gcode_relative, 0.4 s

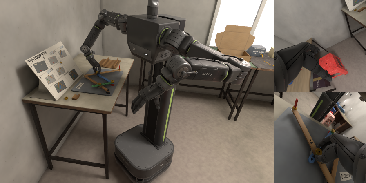R 180 -457 44, -1 0 -100, -30 95 0, 18, tips 10 24 104, 20 54 105, 6 55 105, -8 33 53, -18 33 48. L 399 371 278, 0 0 -100, -87 50 0, 81, tips 13 10 103, 18 -89 104, 3 -90 105, -11 -90 102, -24 -88 86. Base. Camera 804 773 699, -56 -64 -52, -77 63 6

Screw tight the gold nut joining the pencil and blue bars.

T1 G91 G1 X-0.1 Y-0.5 Z0.1 A-0.3 B-0.4 C-31.3 S0.7
T1 M100 (thumb) 2.2 0.6 -0.3
T1 M100 (index) -1.1 -3.0 -0.3
T1 M100 (middle) -0.8 -2.1 -0.5
T1 M100 (ring) -0.2 0.1 -1.2
T1 M100 (little) -0.4 0.0 -2.5
T2 G91 G1 X-0.4 Y-0.3 Z0.3
